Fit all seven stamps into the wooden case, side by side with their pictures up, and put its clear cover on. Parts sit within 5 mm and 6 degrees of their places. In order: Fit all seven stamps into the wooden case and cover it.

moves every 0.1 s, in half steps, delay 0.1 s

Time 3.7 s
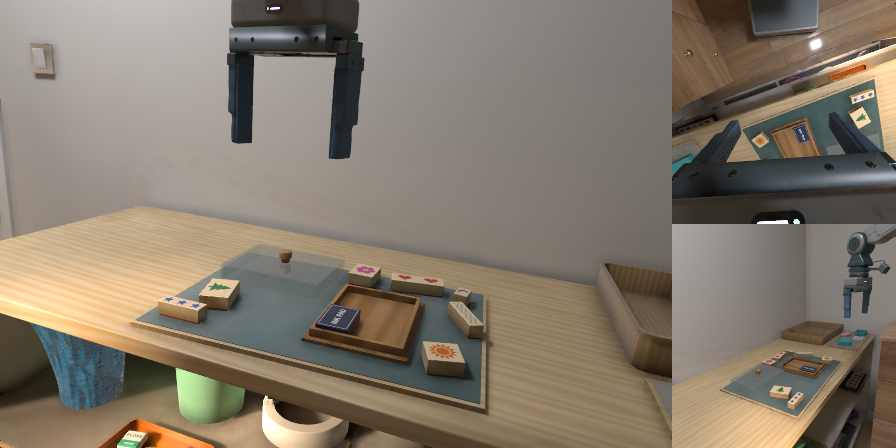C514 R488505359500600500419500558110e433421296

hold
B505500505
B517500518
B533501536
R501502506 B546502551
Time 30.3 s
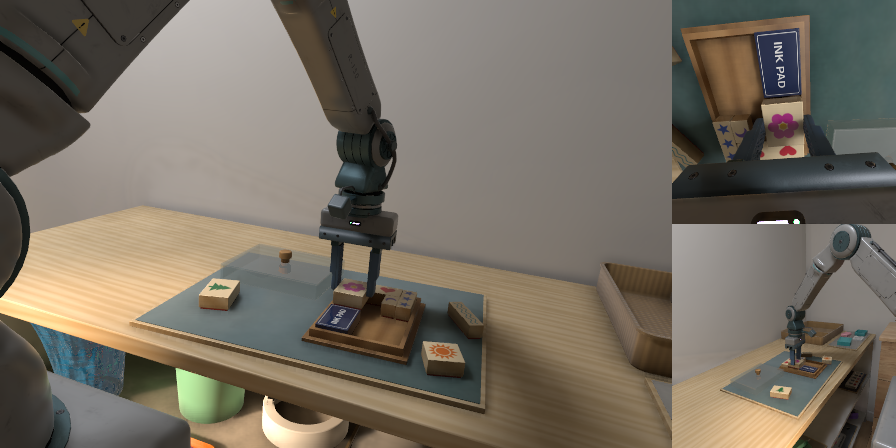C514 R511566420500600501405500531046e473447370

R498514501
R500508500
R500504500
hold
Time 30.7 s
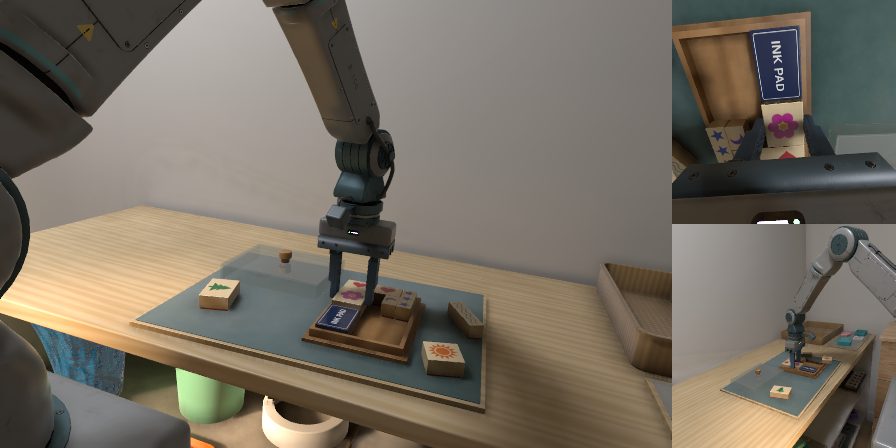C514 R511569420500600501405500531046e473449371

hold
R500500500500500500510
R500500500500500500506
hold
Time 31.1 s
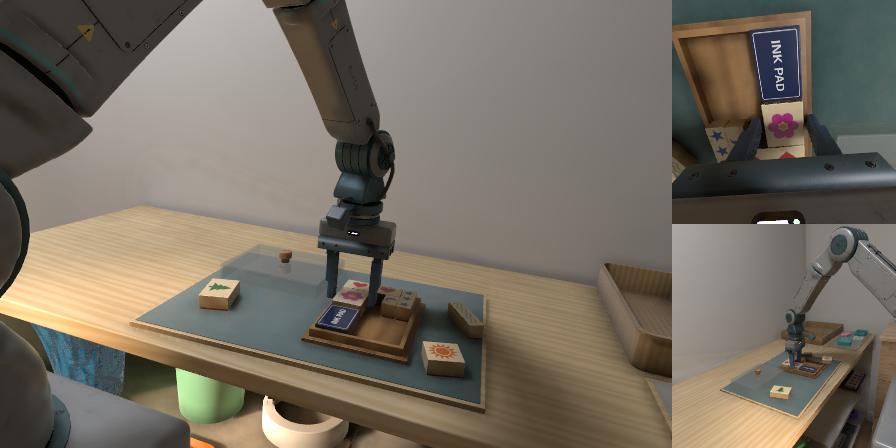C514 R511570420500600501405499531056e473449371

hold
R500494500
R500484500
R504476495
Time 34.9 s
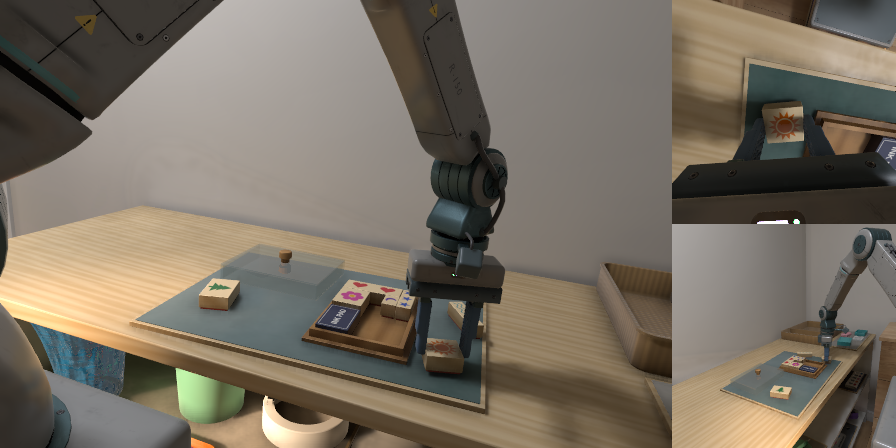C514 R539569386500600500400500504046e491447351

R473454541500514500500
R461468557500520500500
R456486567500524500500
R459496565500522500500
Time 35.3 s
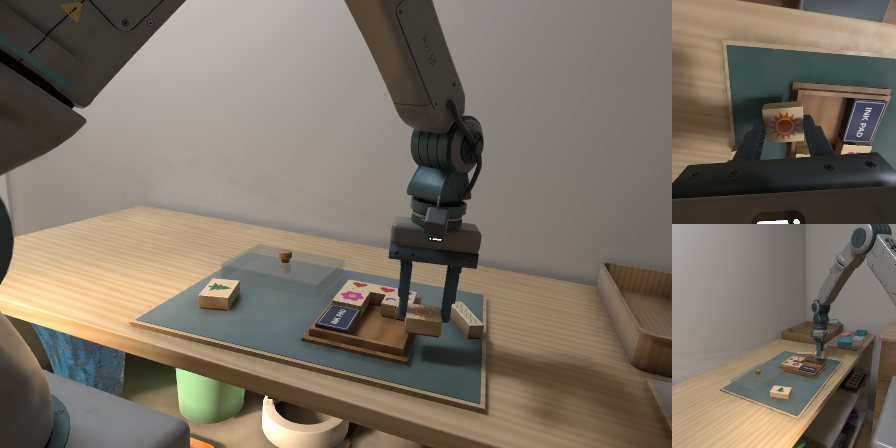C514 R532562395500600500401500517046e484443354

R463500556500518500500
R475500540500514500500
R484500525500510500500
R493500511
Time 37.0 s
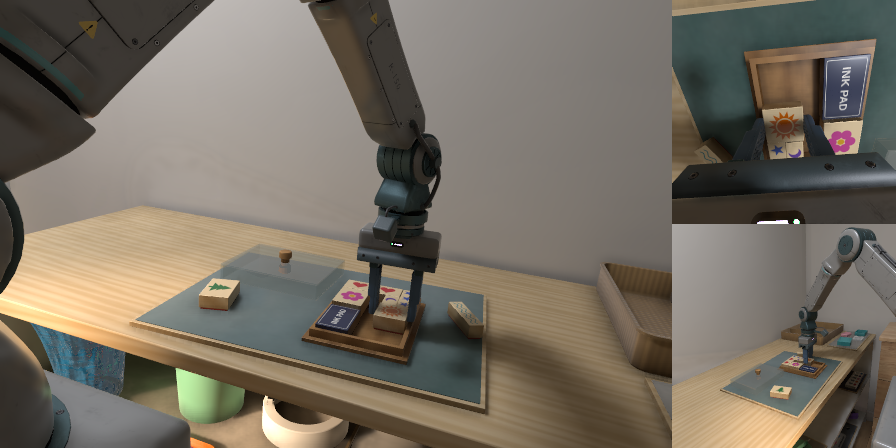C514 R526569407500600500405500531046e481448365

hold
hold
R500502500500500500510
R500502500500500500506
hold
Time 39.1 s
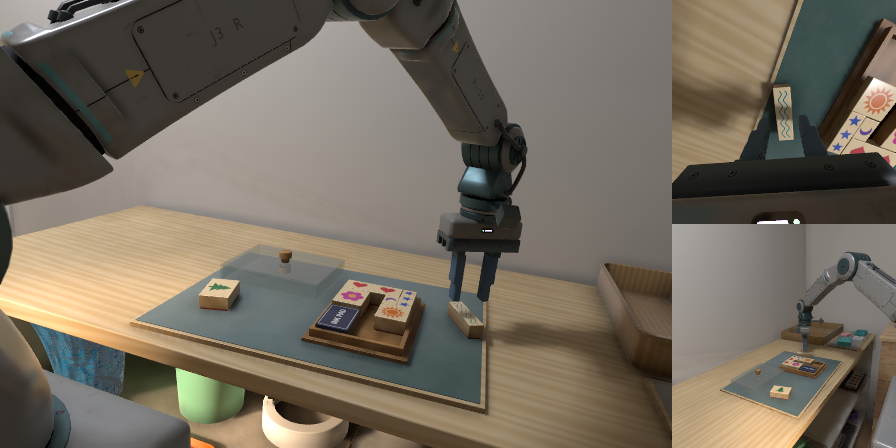C514 R556564415500600500401500485036e498463364

hold
R500508500
R501518502
R501524502
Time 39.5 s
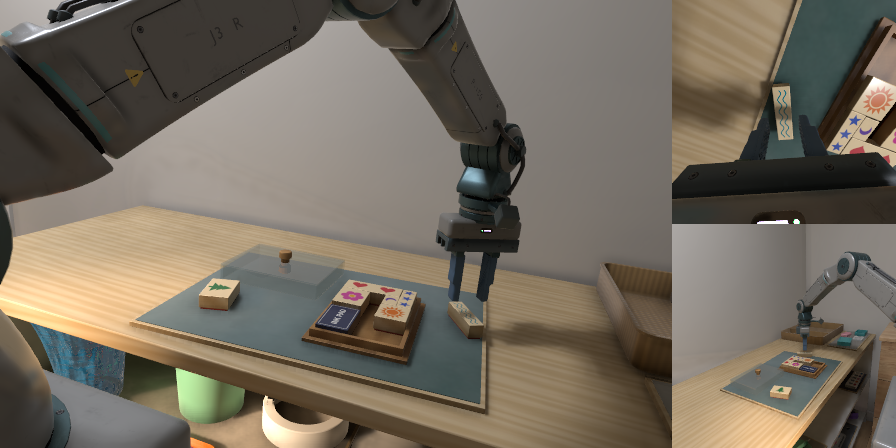C514 R555564415500600500401500485036e498464364

R500524500499500498500
R499522498
R498518501
R500510500
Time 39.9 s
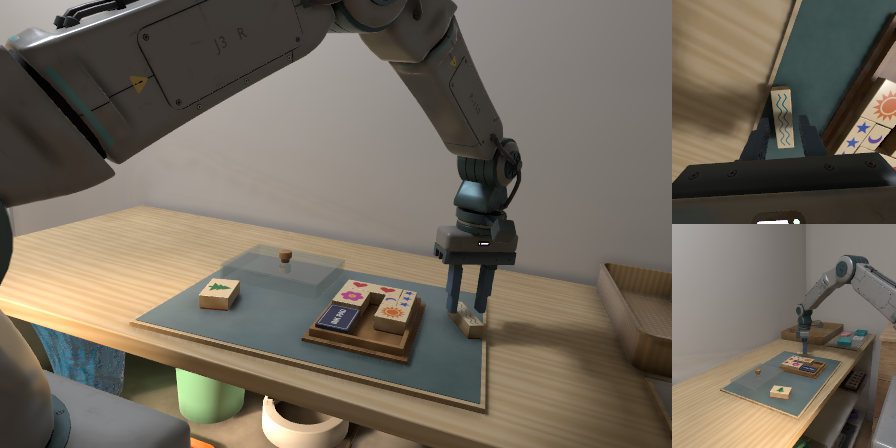C514 R555569416501600500401501485036e499466365

R500502500500500500464
hold
hold
hold
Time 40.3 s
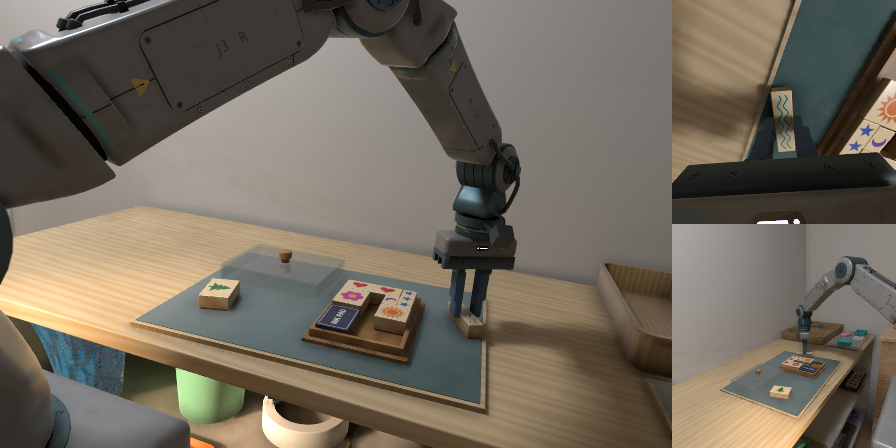C514 R555571416501600500401501485022e499467366

R500498500
R493486500500504500500
R481472499500508500500
R457458497500514500500
R432452498500522500500
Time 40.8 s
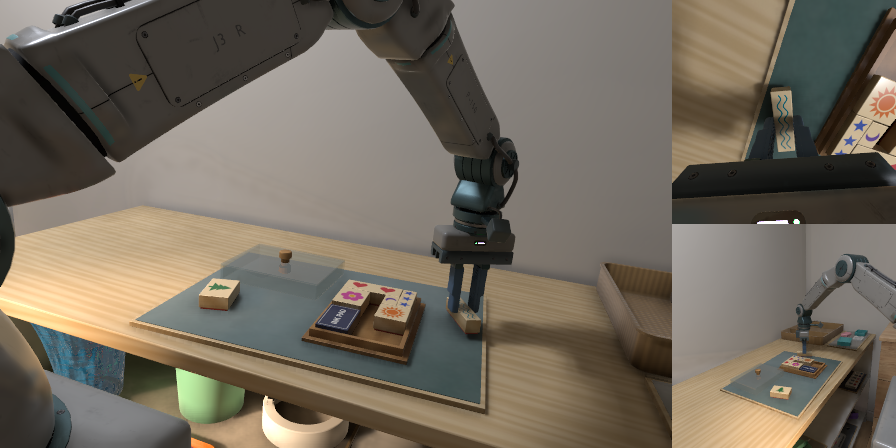C514 R554568416501600500401501488022e498464365

R404466498500532500500
R390486497501540502500
R393496495499538503500
R406498494498532501500
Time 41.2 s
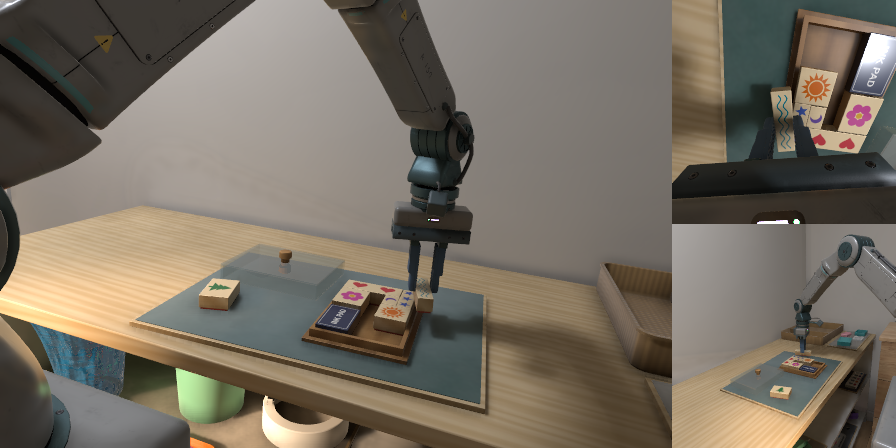C514 R534561415501600500401501511022e485451364

R434500497500524500500
R458500499500514500500
R481500499499506503500
hold
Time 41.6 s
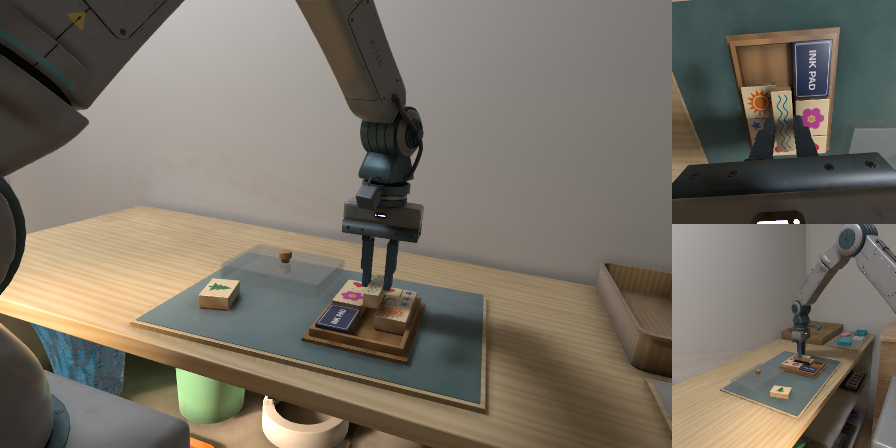C514 R519561414501600500404501529022e475445365

R500502500500500500500
hold
hold
R503504501
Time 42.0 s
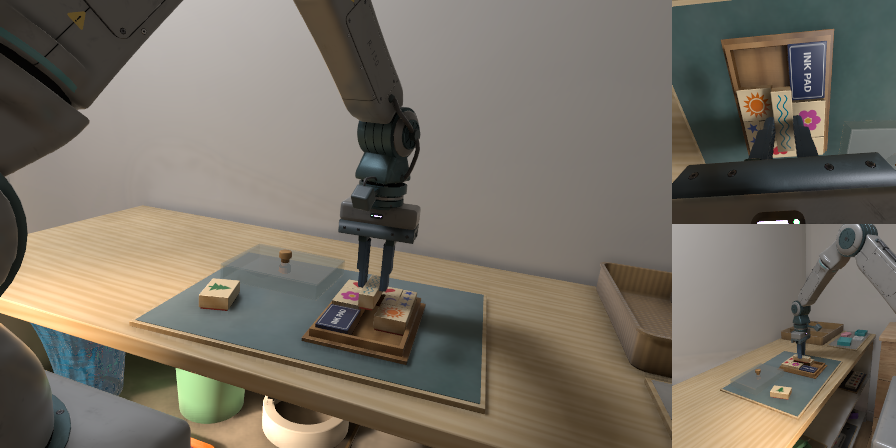C514 R518561414500600500405500530022e475445365

R503510501
R501512502
R500512500
R500512500
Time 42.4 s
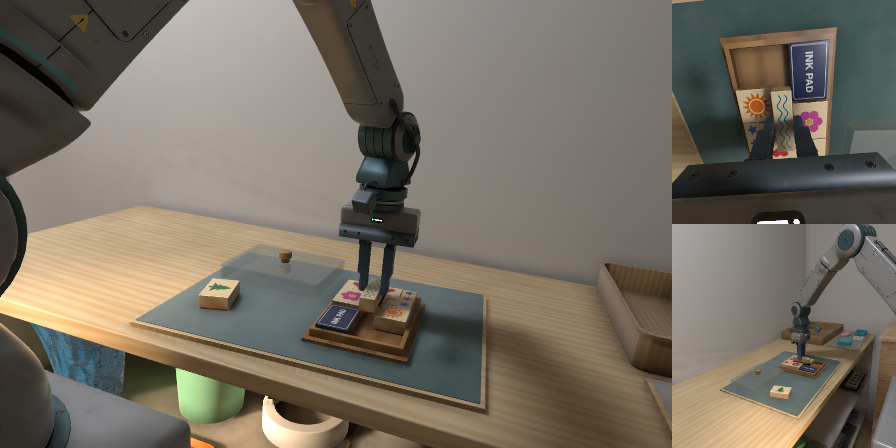C514 R519563415500600500405500530022e476446366

R500514500
R501514502
R501512502
R501510502
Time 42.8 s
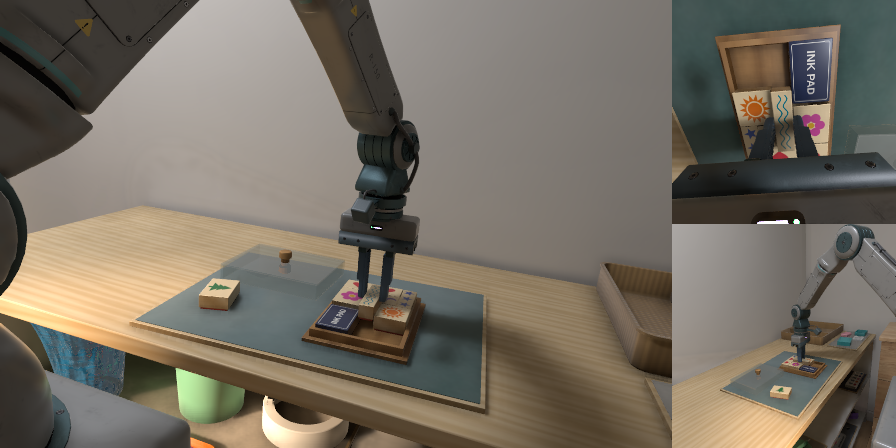C514 R519566415500600500405500530022e477447367

R500506500
R500502500
hold
R500500500
hold
R500500500500502500510
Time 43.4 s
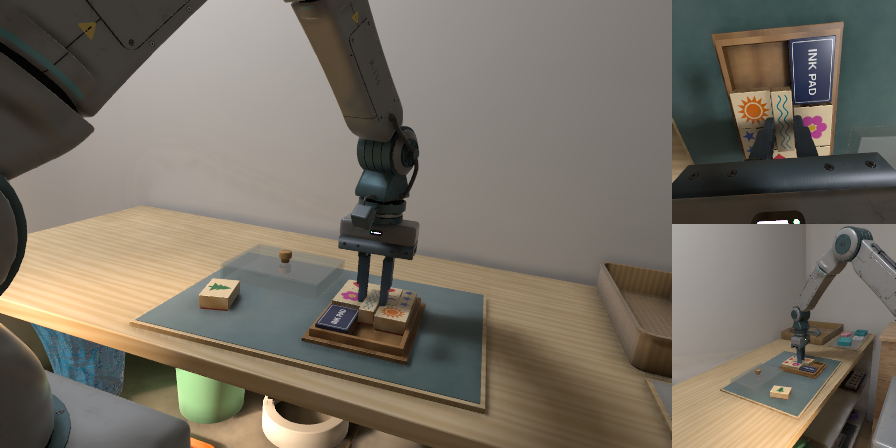C514 R519567415500600500405500530022e477448367

R500500500500502500506
R500498500
R497492499
R494484501500504500500
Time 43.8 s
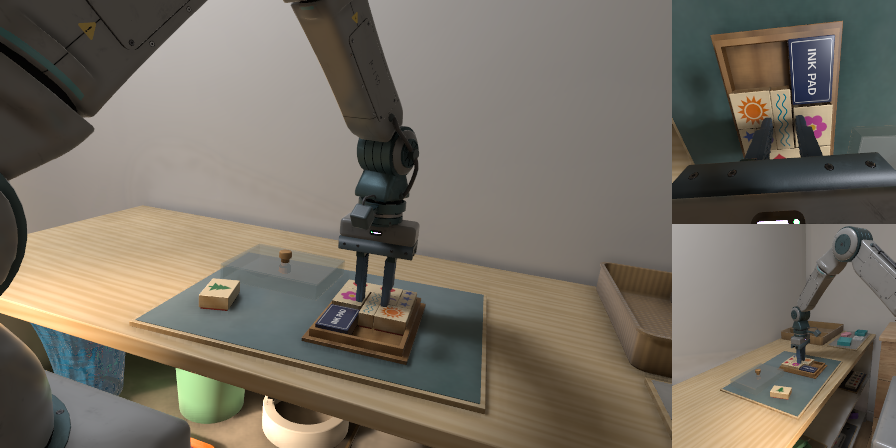C514 R519567415500600500405500531028e477448367

R474482503500516500500
R451484507500530500540
R419490512500548500540
R396496516500564500540
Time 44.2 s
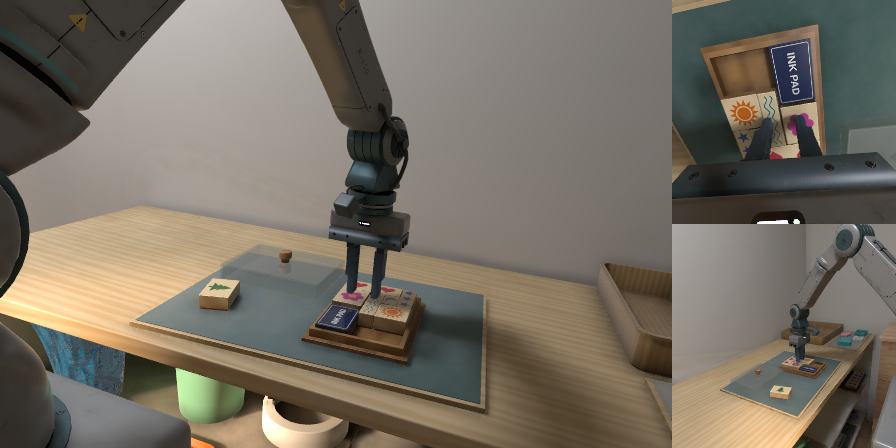C514 R513564416500600500409500542033e472445367

R379500519500574500520
R372500518500578500500
R369500518500578500500
R374500517501578502500
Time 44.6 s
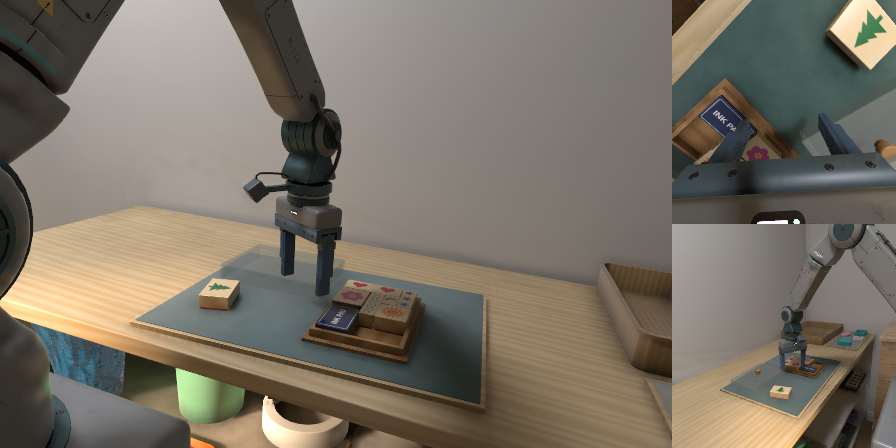C514 R488564420500600500443500582084e454441370

R385500518501572502500
R402498515500562500500
R430498510500544500500
R457500506500526500500
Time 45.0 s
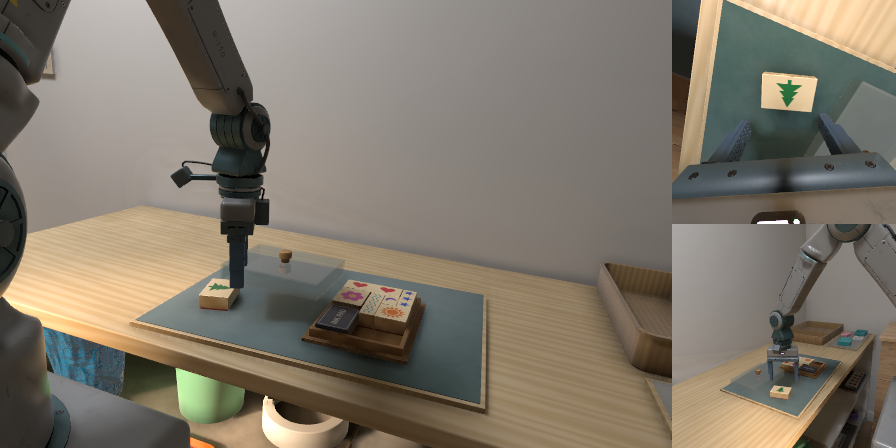C514 R463563424501600500493500600084e436439372

R483500503501512502500
hold
R500500500
hold
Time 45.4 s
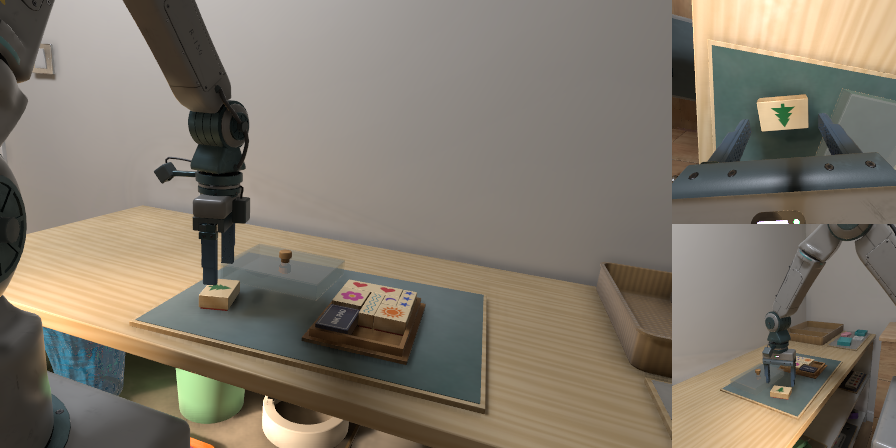C514 R457563425500600500505500600084e433439372

R500502500
R502510499
R503518498498500501500
R502524499
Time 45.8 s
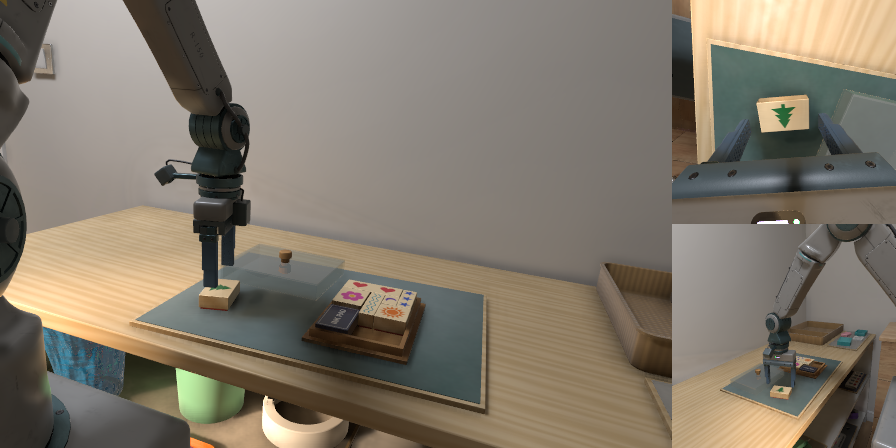C514 R458565424500600500505500600084e433440372

R502526499500502500500
R502524499
R502520499
hold
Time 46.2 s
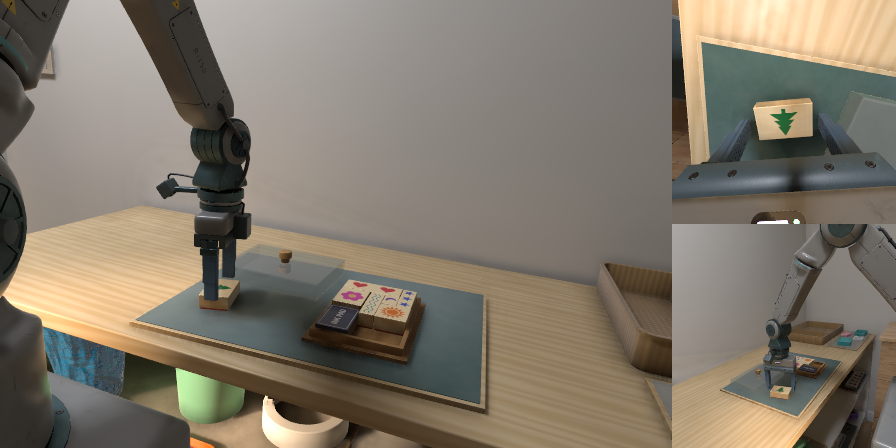C514 R458570424500600500506500600084e434442376

R500502500500500500460
R498498501500500500460
R498500501500500500460
R500500500500500500490
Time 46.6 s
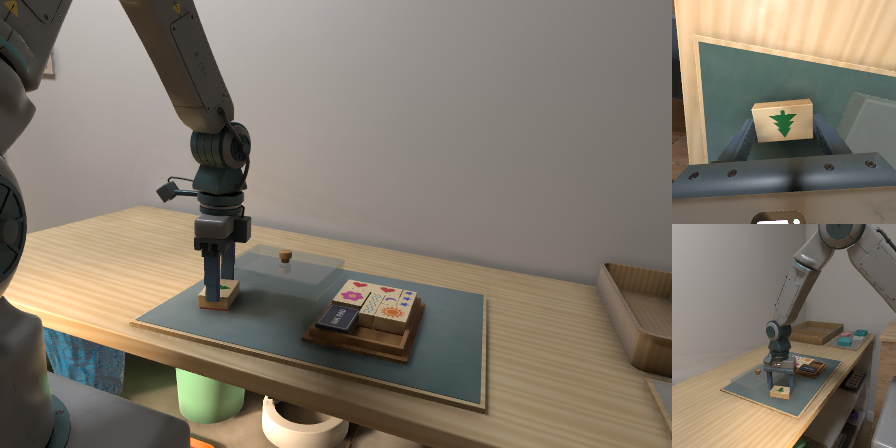C514 R458571424500600500506500600070e434443376

R502498499500498500490
R507486496500496500490
R515472494500492500500
R533458485500480500500
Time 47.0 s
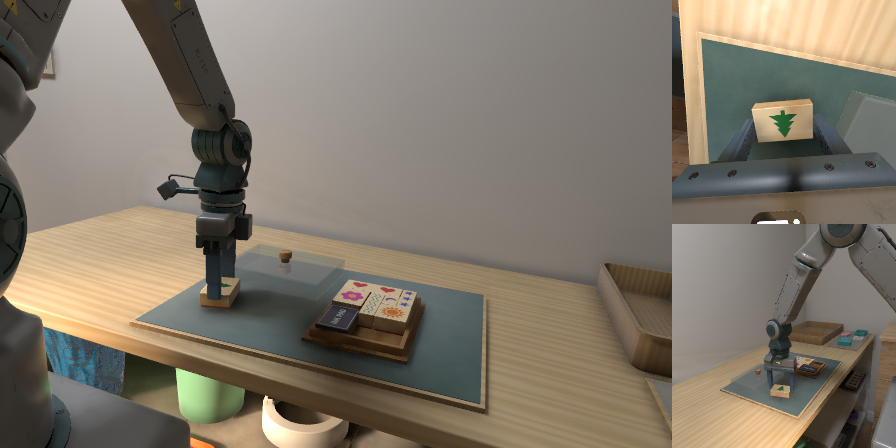C514 R459569424500600500504500600070e434442376

R554452478500466500500
R578466467500454500500
R593486460500446500500
R598496457499442498500
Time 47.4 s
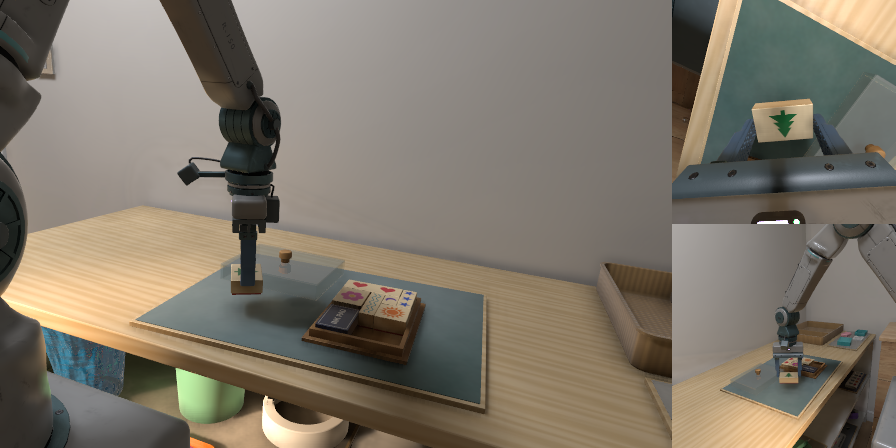C514 R472561418500600500475500597070e441437369

R598498457499440498500
R598500457500440500500e560502484
R598500457500440500500
R598500457499440498500
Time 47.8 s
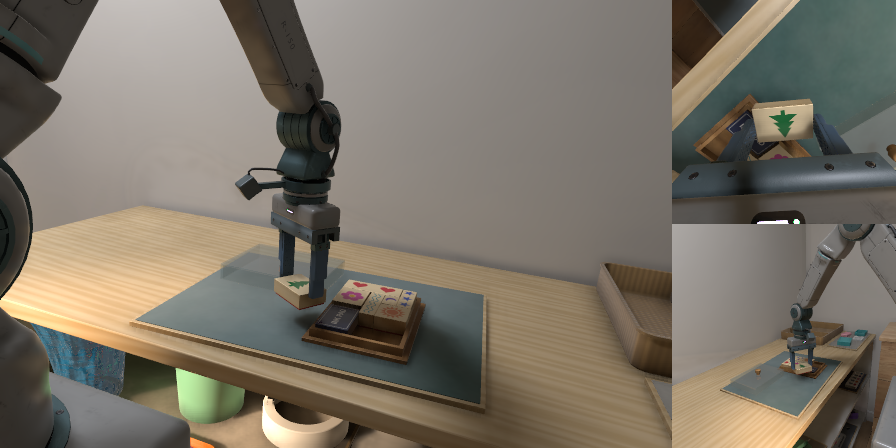C514 R493561409500600500436500577070e455437364

R596498458499440498500
R588500461500446500500
R575500466500454500500
R552500477499466498500
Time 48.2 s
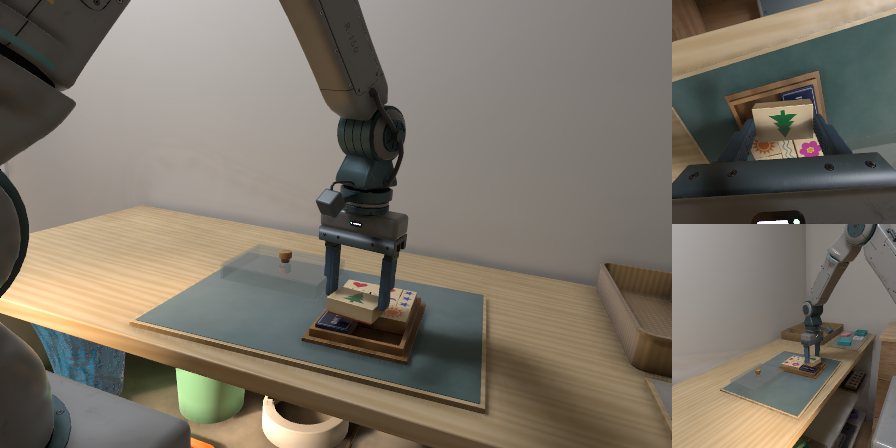C514 R513561400500600500410500543070e469438359

R530498487499480498500
R513500495500490500500
R505500497
hold
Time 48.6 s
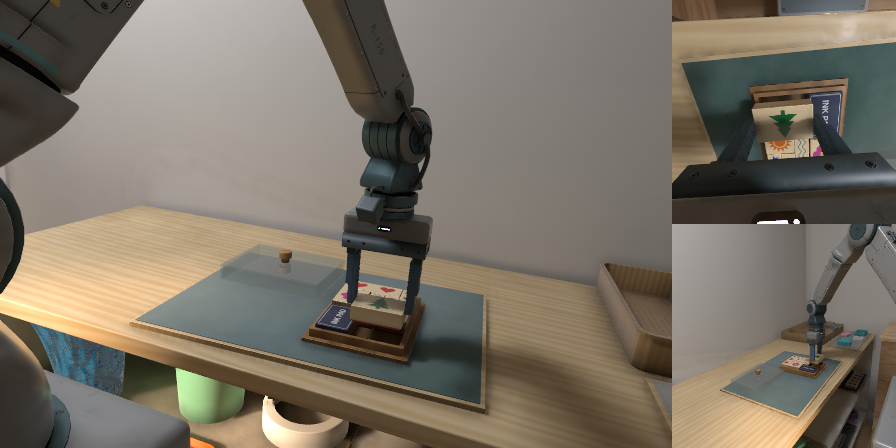C514 R519561397500600500405500530070e474439357

hold
R498504501
R497508502
R498508504
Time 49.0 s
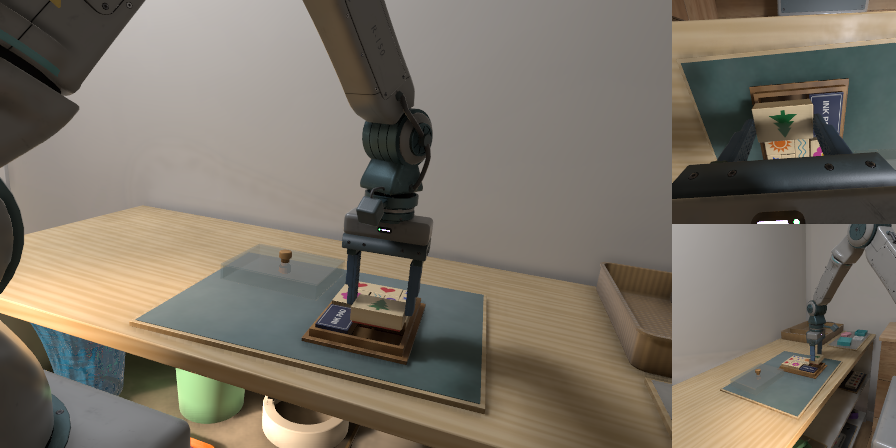C514 R519562397500600500405500531070e474439357

R499506503
R500506500
R502510499
R502514499
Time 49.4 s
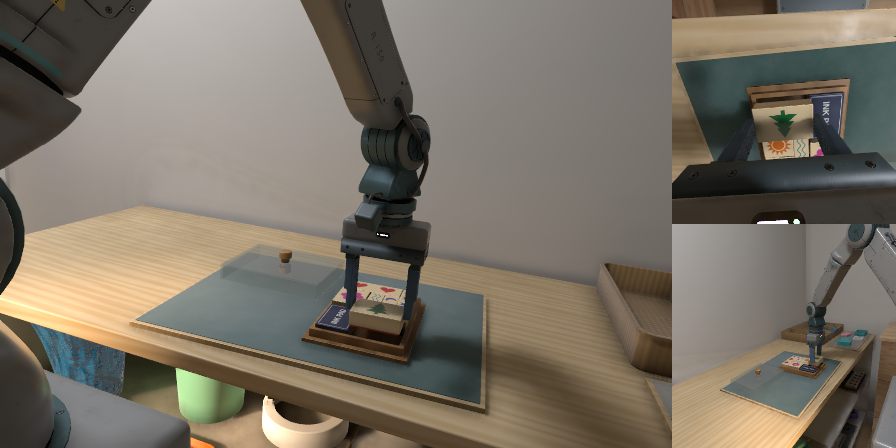C514 R519563397500600500405500531070e475440358

R500518500
R497520499
R499518498
R500512500
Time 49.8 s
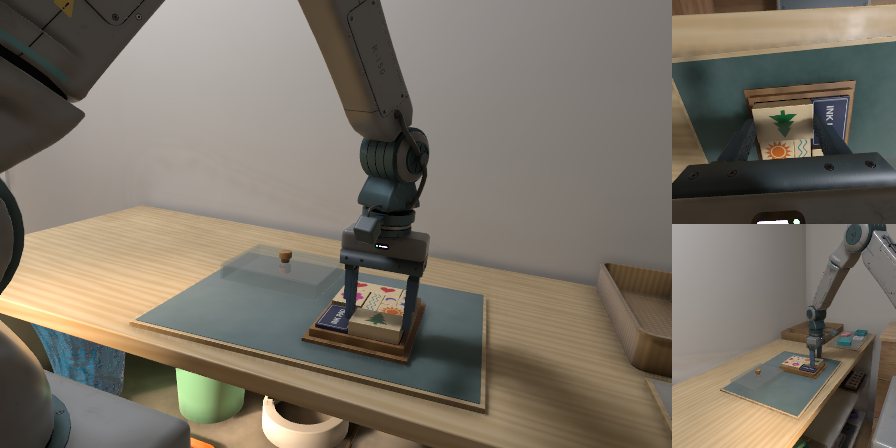C514 R519567397500600500405500531070e476442359

R500508500
R500506500
hold
hold
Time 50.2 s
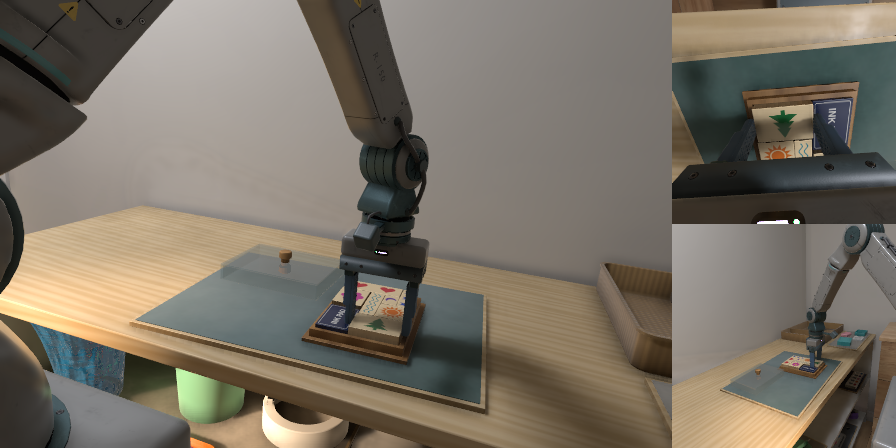C514 R519569397500600500405500531070e477443360

R500500500500500500510
R500500500500500500506
R500498500
R500486500
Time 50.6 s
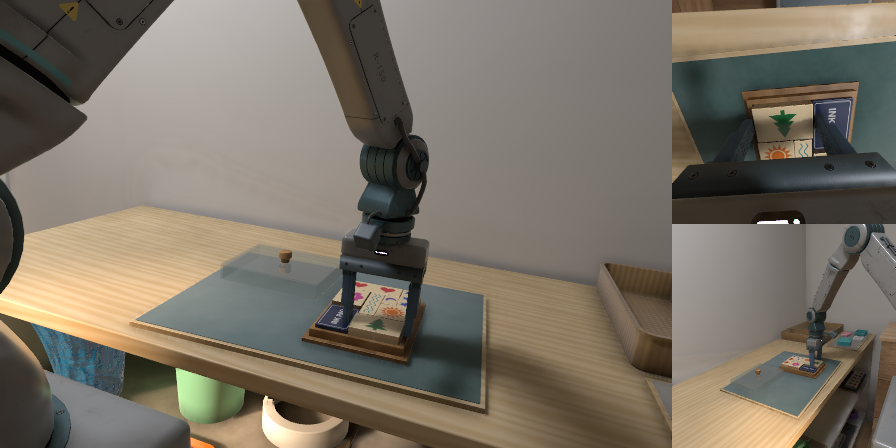C514 R519569397500600500405500531076e477443360

R496472505
R486456520500502500500
R475450540500502500466
R460464562
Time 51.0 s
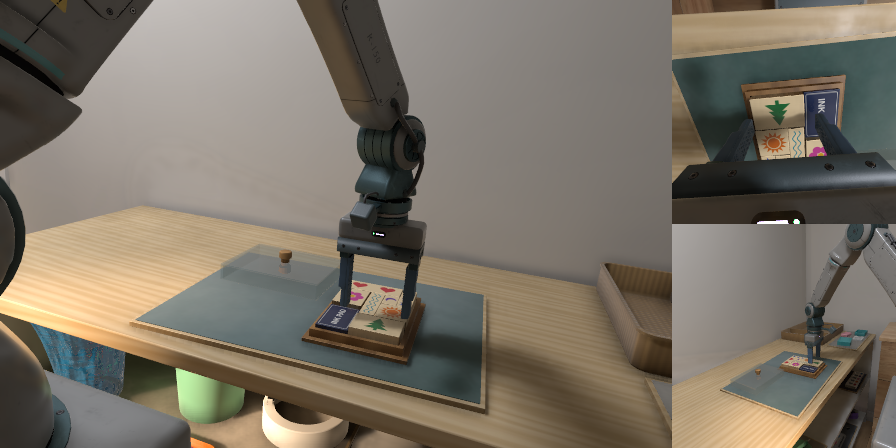C514 R517562400500600500405500531061e474440359

R446484579
R437496592500502500500
R434500598
R432500599500502500500
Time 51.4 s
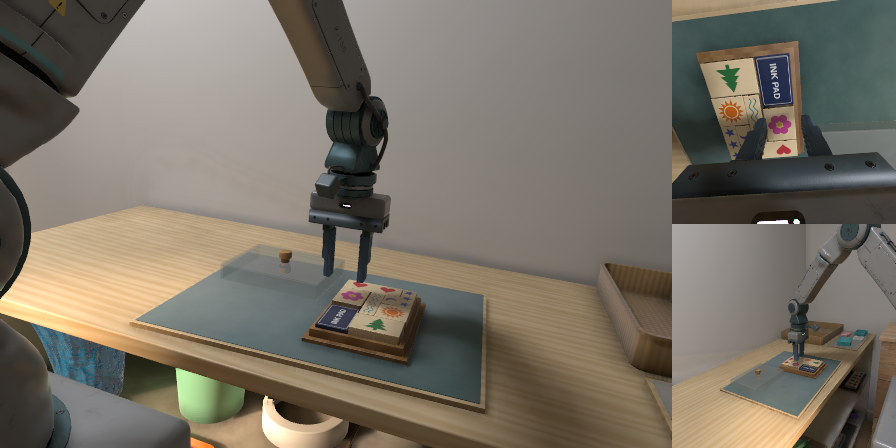C514 R505558418500600500405500532042e467441364

R433500601501504502500
R434500598
R435500595500502500500
R442500587
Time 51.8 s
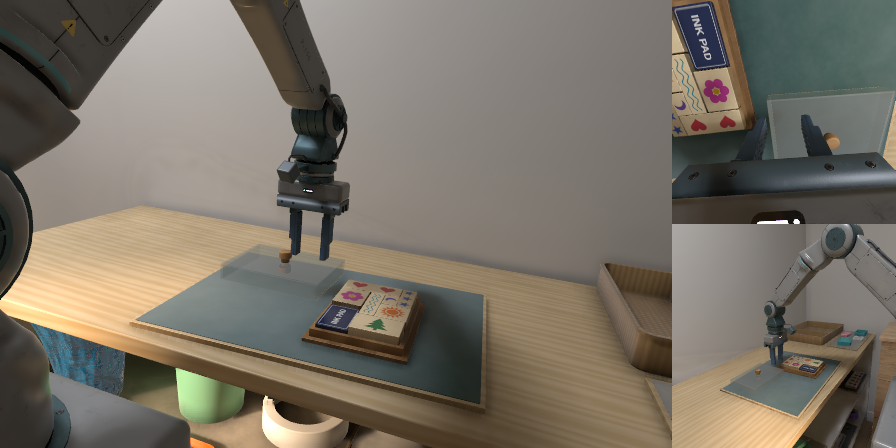C514 R491558440500600500406500534042e461447375

R449500576
R465500552
R480500533503502501500
R490500515
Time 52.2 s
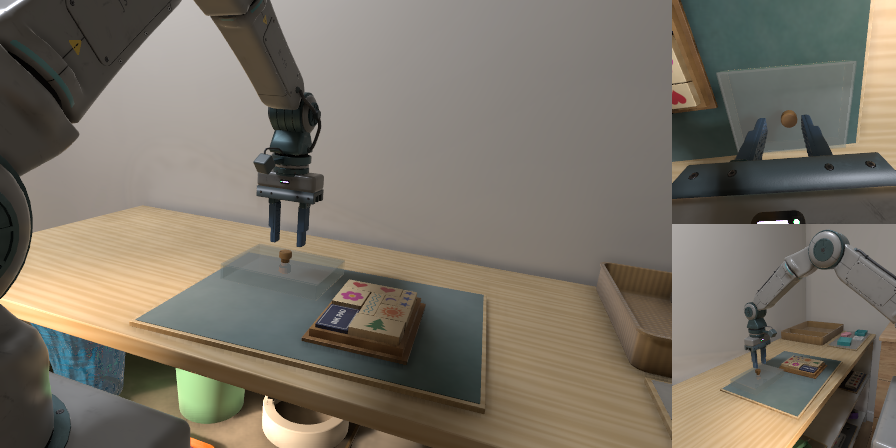C514 R482558454500600500406500535042e456454384

R498500504500500500500
hold
hold
hold
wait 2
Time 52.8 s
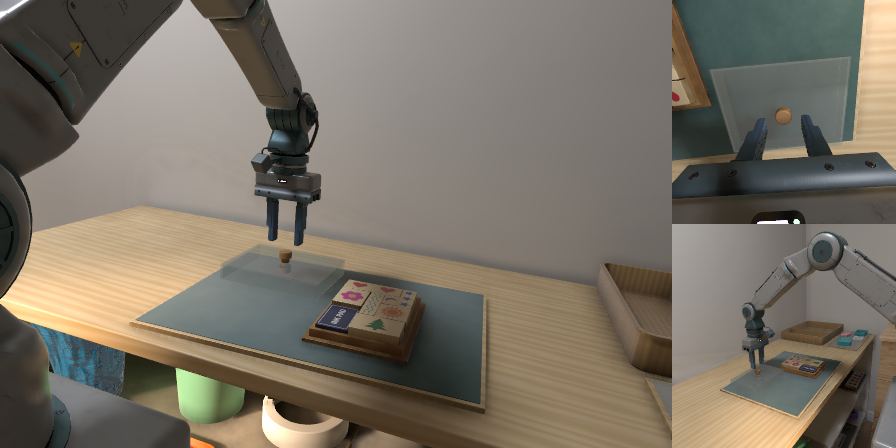C514 R481558455500600500406500535042e455455385

R502498499
hold
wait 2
R501512502
R502522503
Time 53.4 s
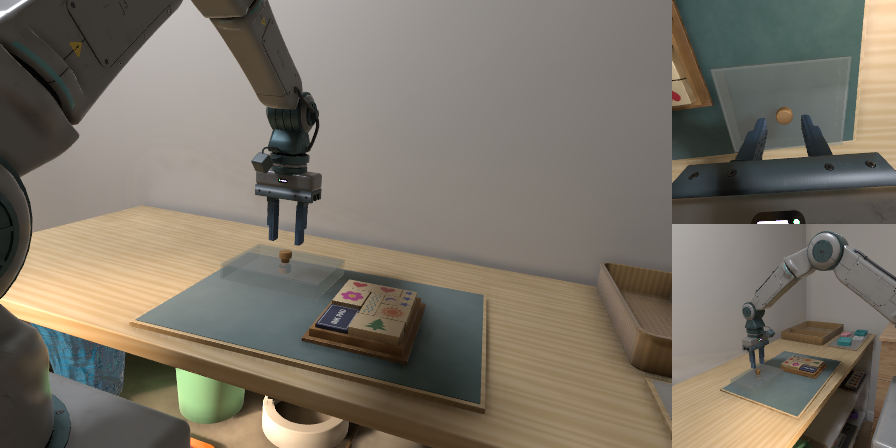C514 R481558455500600500406500535042e455455385

R501530502
R500530500
R500528500
R500522500
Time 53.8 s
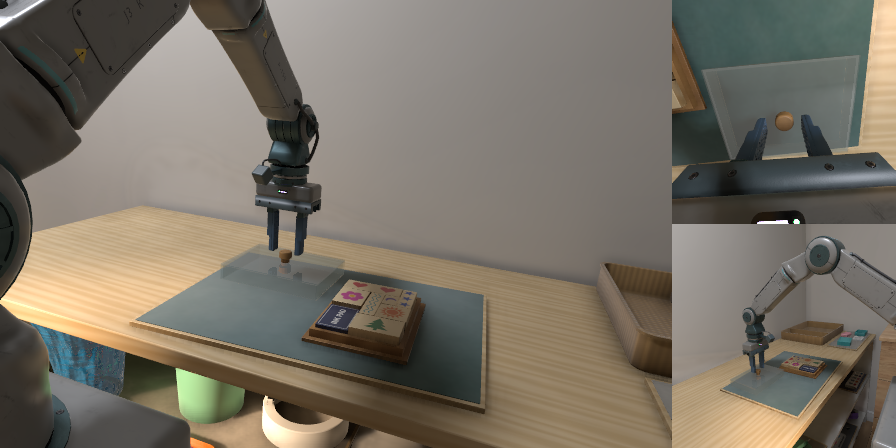C514 R481564456500600500406500535042e456458387

R500512500
R500504500500500500460
R500500500500500500460
R502498499500500500476
